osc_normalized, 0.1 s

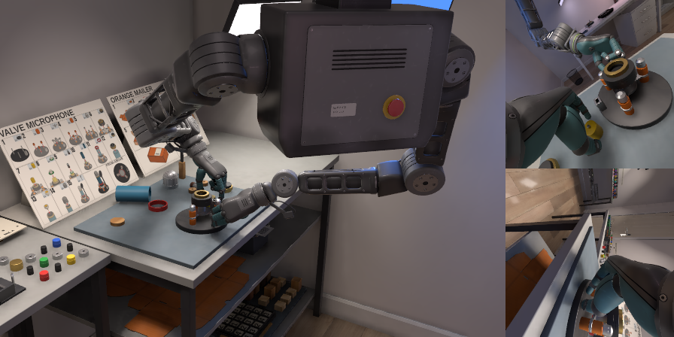R 357 167 37, 67 40 -62, -50 87 2, 5, tips 14 32 124, 15 60 126, 6 44 74, -10 40 66. L 513 152 42, 0 0 -100, 71 71 1, 28, tips 15 -17 124, 15 -76 125, 6 -43 74, -10 -40 66. Base. Camera -975 498 738, 89 -28 -37, -29 -96 3

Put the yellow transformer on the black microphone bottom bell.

[0.000, 0.000, 0.000, 0.000, 0.000, 0.000, 0.86, 0.000, 0.000, 0.000, 0.000, 0.000, 0.000, 0.000, 0.000, 0.000, 0.000, 0.000, 0.000, 0.000, 0.000, 0.000, 0.000, 0.000, 0.000, 0.57, 0.000, 0.000, 0.000, 0.000, 0.000, 0.000, 0.000, 0.000, 0.000, 0.000, 0.000, 0.000, 0.000, 0.000, 0.000]
